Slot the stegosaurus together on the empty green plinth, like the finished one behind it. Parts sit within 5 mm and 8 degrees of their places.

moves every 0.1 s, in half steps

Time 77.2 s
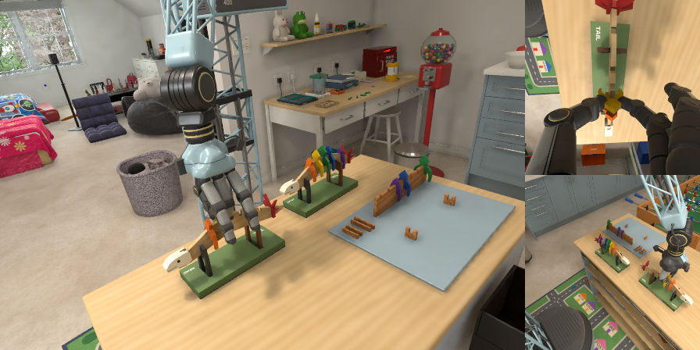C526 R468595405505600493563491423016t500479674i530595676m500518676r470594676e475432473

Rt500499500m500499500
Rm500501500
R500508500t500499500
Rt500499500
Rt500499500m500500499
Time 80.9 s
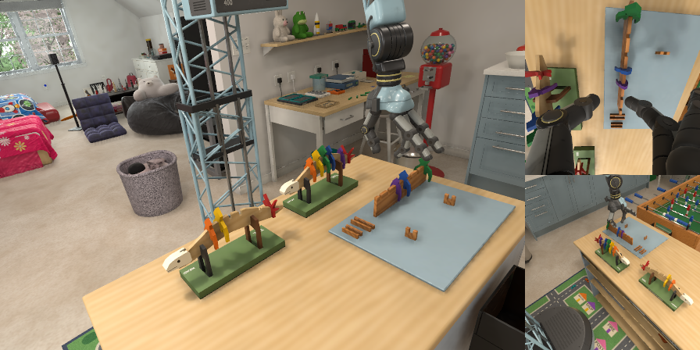C526 R584591465503600495565494424043t500466676i530625657m500532678r470625657e559421519

R596514550e556522564
R596516550e553526566
R596516548e548530561
R590518547e544532561
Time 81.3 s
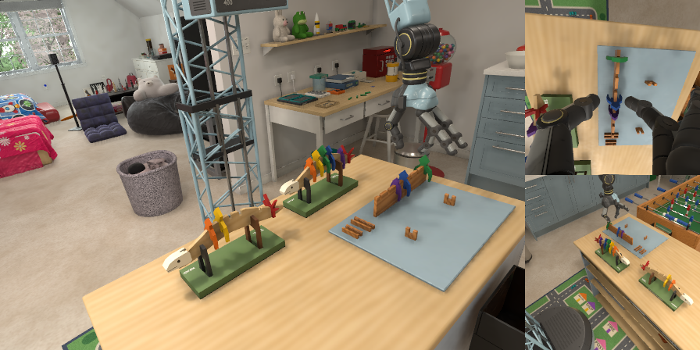C526 R604594475503600495565494424043t500466676i530625657m500532678r470625657e571428533

R579522541e537536552
R562526533e527534538
R541526522e517528523
R521524511e507520507
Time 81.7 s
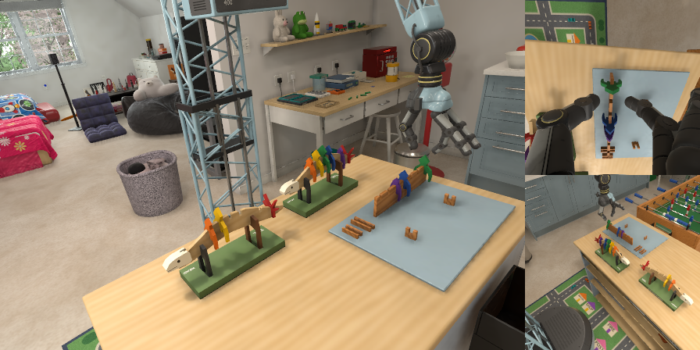C526 R616598482503600495565494424043t500466676i530625657m500532678r470625657e577436542

R508518503e502512500
Re500502500
hold
hold
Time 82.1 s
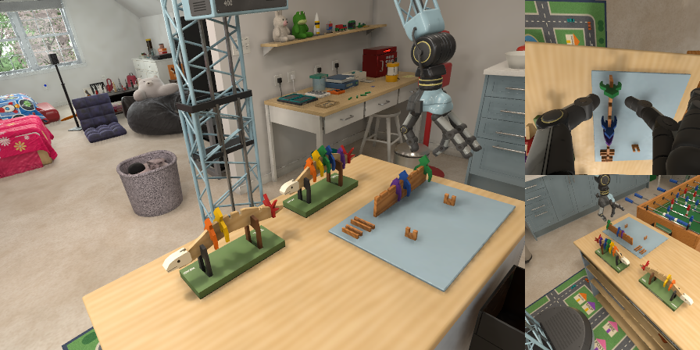C526 R617600482503600495565494424043t500466676i530625657m500532678r470625657e577438542

hold
R500502500
R500504500502500500500
R500514500
R500528500
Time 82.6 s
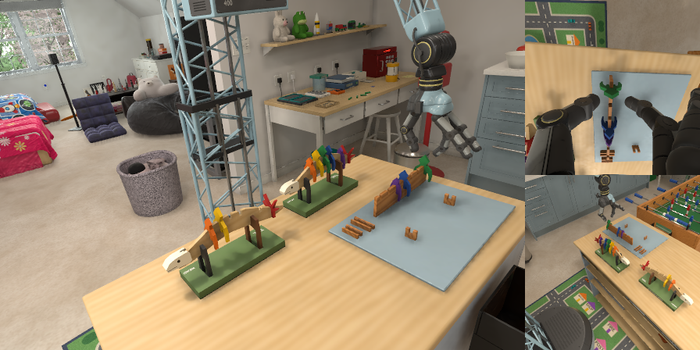C526 R617601482503600495565494424043t500466676i530625657m500532678r470625657e577439541

R500542500
R500548500t500502500m500498500
R502540500t500503499i500499501m500496499r500500501
R500528500502498498500t500508498i500495504m500487497r500496504
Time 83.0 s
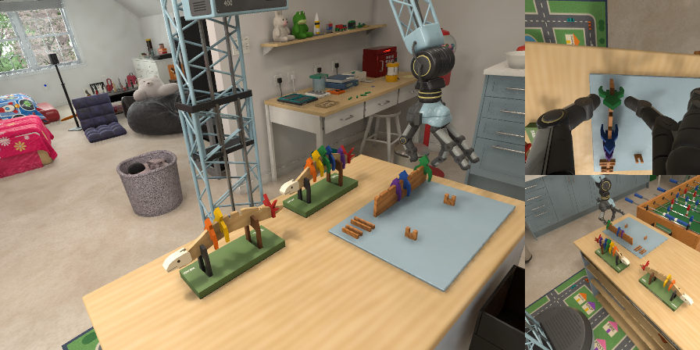C526 R617610482503600496565495424040t500467676i530625657m500530678r470625657e577447540

Rt500501500i500499500m500498500r500500501
R498506500500500500500t500506499i500498502m500492498r500497503
R500502500t500498501i500503497m500505501r500502498
Rt500500501m500501501
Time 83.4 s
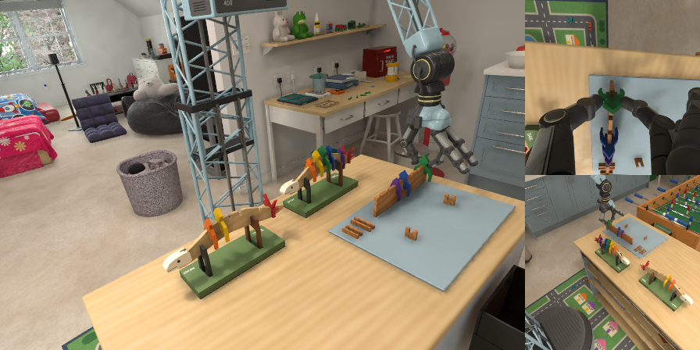C526 R617611482503600496565495424029t500471675i530623658m500523677r470622659e577449539

Rt500502501m500498502r500502498
Rt500507501m500494501
Rt500507500m500495500
Rt500506500m500494500
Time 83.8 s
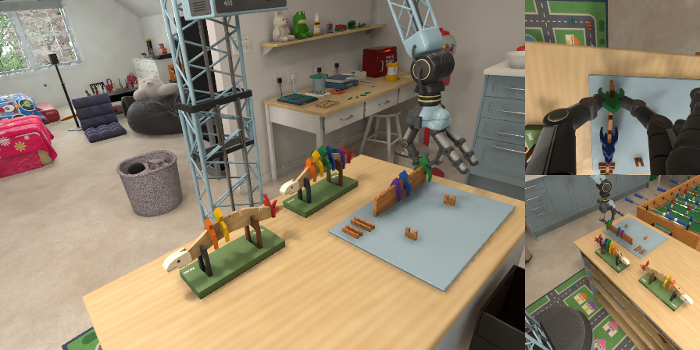C526 R617611482503600496565495424023t500475676i530624657m500521678r470622660e577448539

Rt500501499m500498499
Rt500510496i500499502m500483493r500501499
Rt500519492i500496504m500470486r500497502
R500500500t500524490i500493506m500464482r500493505
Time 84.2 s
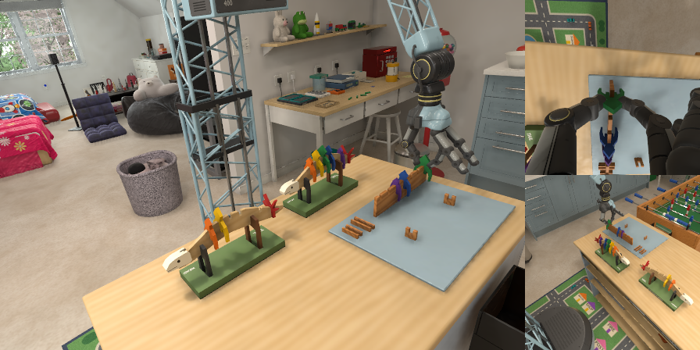C526 R617611482503600496565495424018t500478675i530624658m500519678r470620662e577448539

R500488502t500523490i500493506m500463481r500493506
R498468500t500523490i500492506r500495503
R496440497i500492506m500464481r500498501
R489420494t500522491i500492506m500465482r500497502
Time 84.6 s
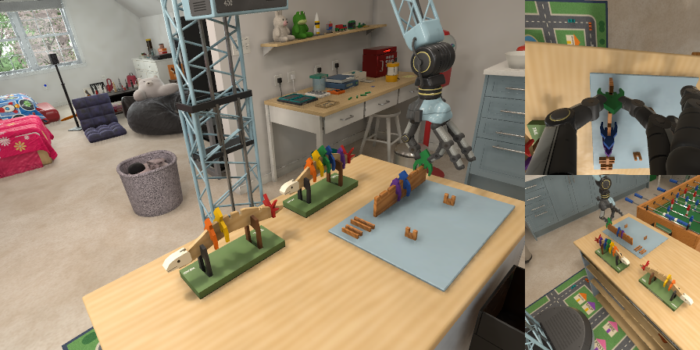C526 R617604482504600496565495424017t500479675i530614666m500519678r470610669e577442540

R460422480i500492505r500493504e485414494
R430438464t500521491i500492505m500466483
R410462453i500492505
R402482450i500492504r500495502
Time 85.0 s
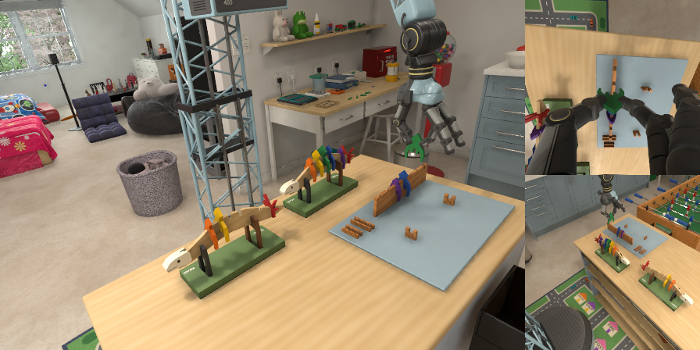C526 R604590475504600496565494424017t500479675i530604672m500519678r470603673e571426534

R400492450r500495502
R400492452r500495502
R400492450i500496502r500495502e447470444
R398494449
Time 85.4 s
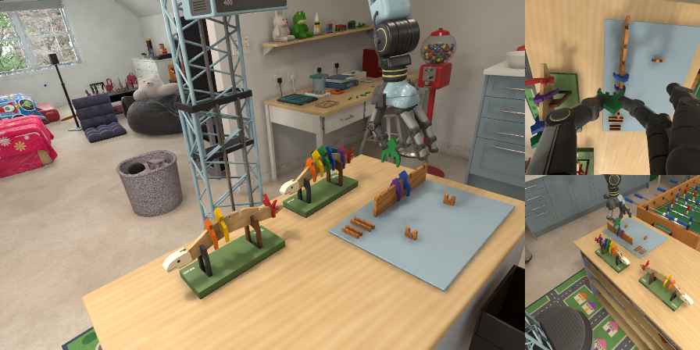C526 R582588465503600496565495424017t500479675i530598675m500519678r470597675e559419520

R400494448
R400494450502502500500
R400494452
R400494450
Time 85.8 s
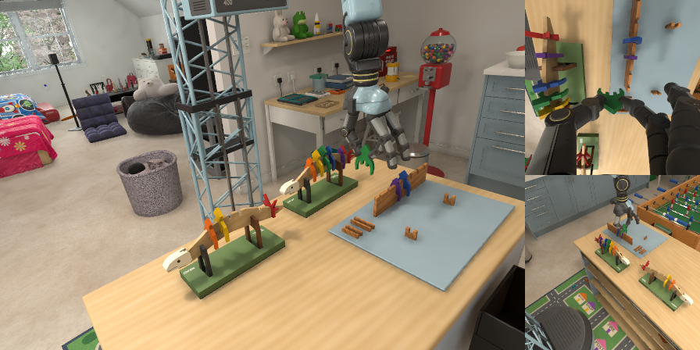C526 R561586454503600497565495424017t500479675i530595676m500519678r470595676e545415507

R400492448
R400494450500502502500e439488459
R400494452e441488463
R400494452e437490463
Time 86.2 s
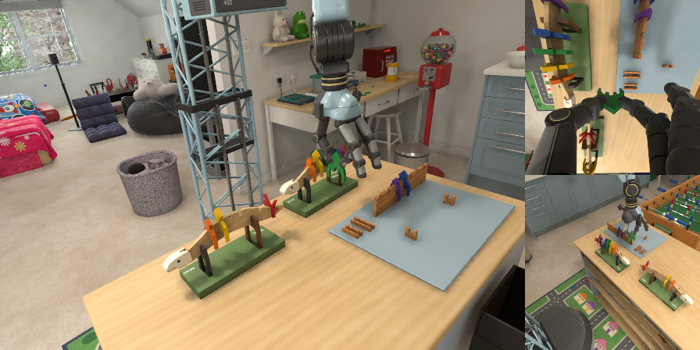C526 R539585443503600496564496423017t500479675i530595676m500519678r470595676e531413497

R400494450e433492462
R400494450e430494464
R400494450e432494468
R400494450500502500500
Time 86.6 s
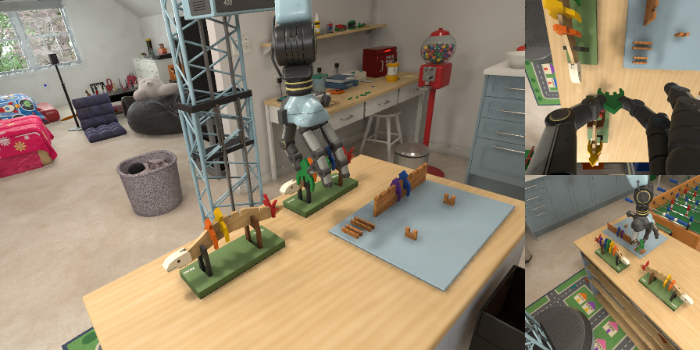C526 R518583432502600497564496423017t500479675i530595676m500519678r470595676e516413488

R400494450
R400492448
R400494450
R400494450
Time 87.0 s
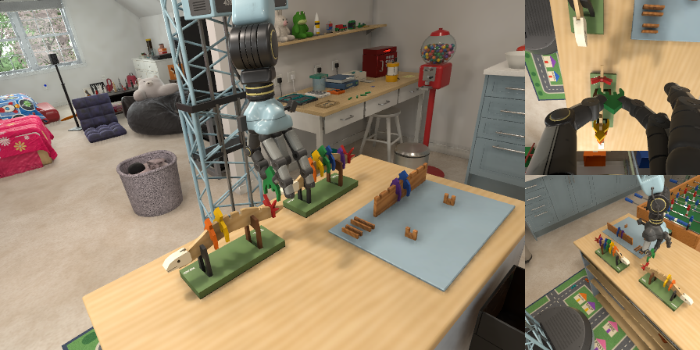C526 R496581420502600497564496423017t500479675i530595676m500519678r470595676e500414482

R404498452e442512480
R410504453
R426518463
R447528474
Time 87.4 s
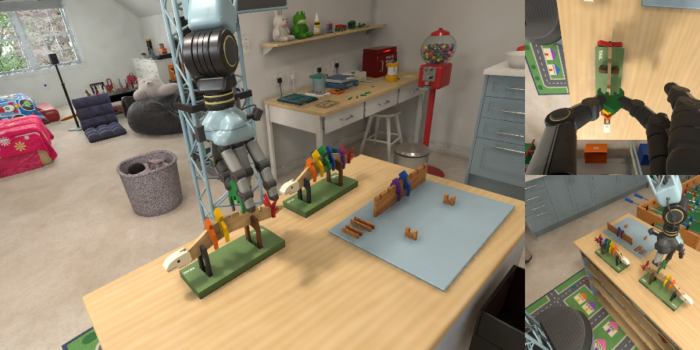C526 R477582411502600497564496423017t500479675i530595676m500519678r470595676e488419477

R474530486
R493524495
R500516500
hold
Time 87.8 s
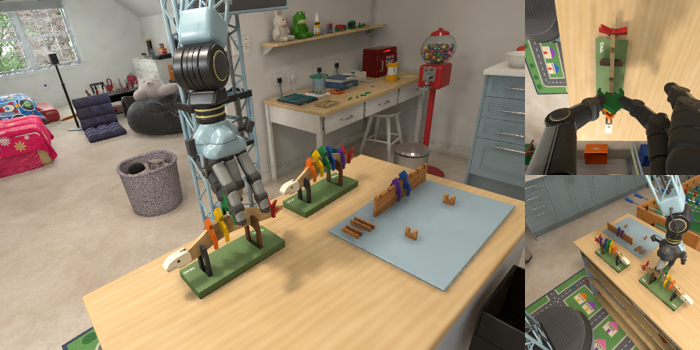C526 R473587409502600497564496423017t500479675i530595676m500519678r470595676e485424476

hold
hold
R500502502496500497500
R497504504495500495500
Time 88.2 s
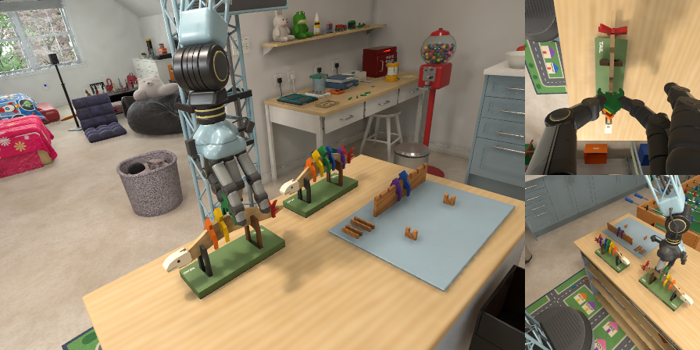C526 R474587409503600496564495423017t500479675i530595676m500519678r470595676e484423476

R495508503
R500514500498500498500
R502520498
R500522500
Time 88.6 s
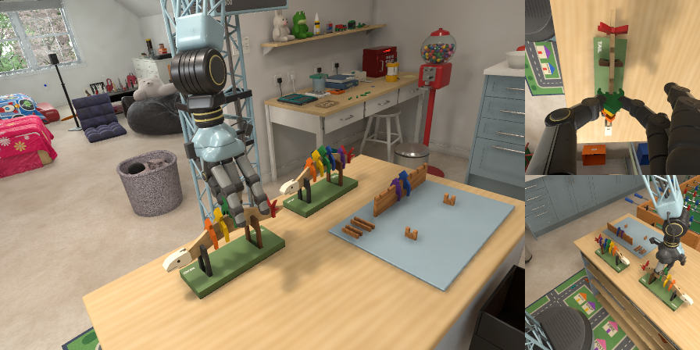C526 R473589409505600494564492423017t500479675i530595676m500519678r470595676e481424475

R500522502
R500526502
R500526502
R500524502
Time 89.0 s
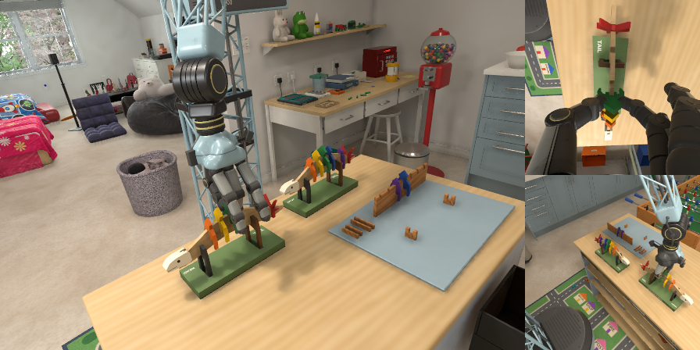C526 R473593409505600494563492423017t500479675i530595676m500519678r470595676e480428474

R500518502
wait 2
Rt500516493m500474488
Rt500506498m500491497
Rt500499500m500500501
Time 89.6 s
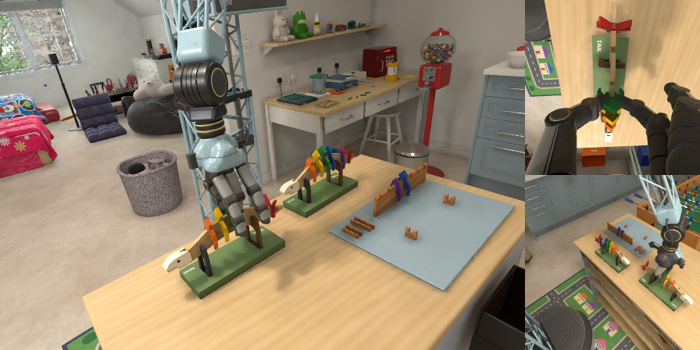C526 R473595409505600494563492423019t500478675i530595676m500520678r470595676e480429474

Rm500501500
Rt500499500
Rt500499500m500500499
R502506500t500496500m500502499
Rt500491501i500510495m500507500r500510495
Rt500488501i500517491m500510500r500517491
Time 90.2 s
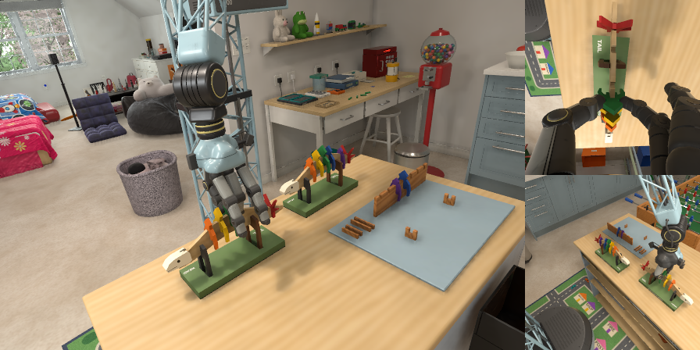C526 R473595409505600494563492423026t500474675i530597675m500524678r470597675e480429474

Rt500488501i500518489m500507501r500517490
Rt500494500i500514490m500503500r500516489
Rt500501500i500511491r500513491
R500500500t500499500i500510492m500503500r500509493
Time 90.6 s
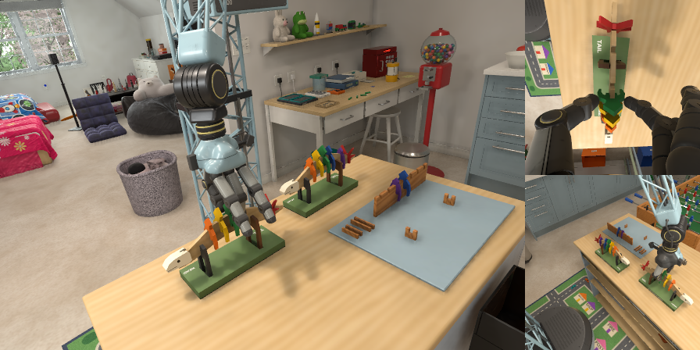C526 R473595409505600494563492423042t500465676i530617663m500530678r470619662e480429474

R500488500m500504500r500506495
R500470500i500504497
R500440500r500505496
R506420503e517426521
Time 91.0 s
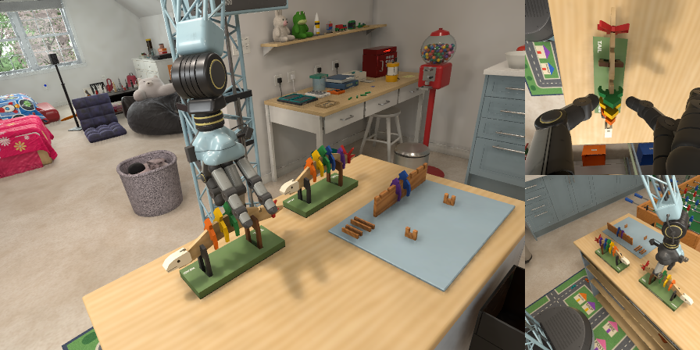C526 R473588409505600494563492423046t500464676i530625657m500534678r470622660e480423475

R536430515
R569458530r500501499
R592488537
R599510540
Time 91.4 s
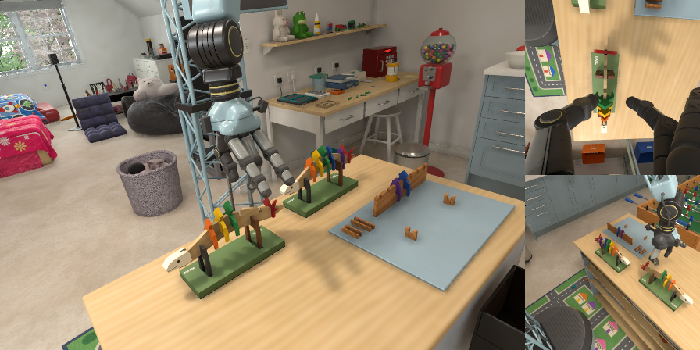C526 R486578414505600493563492423047t500464676i530624657m500534678r470625657e490412480

R603522543
R603522541502500502500
R603522543
R603524543e581508528
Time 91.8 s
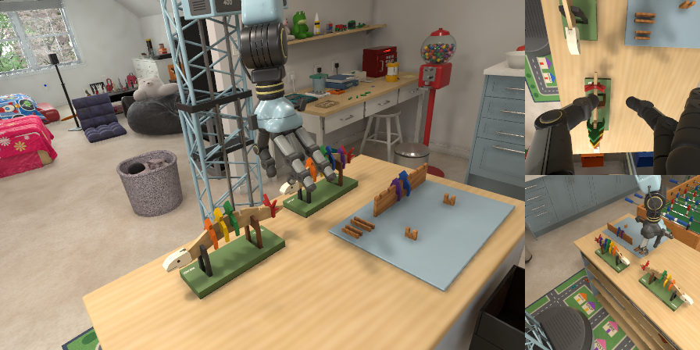C526 R508582423504600494563493423047t500464676i530624657m500534678r470625657e506413484

R601524542502498500500e579512529
R601522541e578514531
R601522540
R603522543
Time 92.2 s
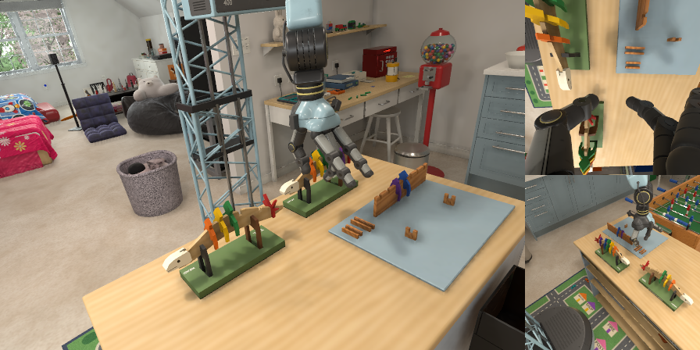C526 R530586432504600495564494423047t500464676i530624657m500534678r470625657e523417491

R601524542502498500500
R601524542
R601522540
R603522541500500502500
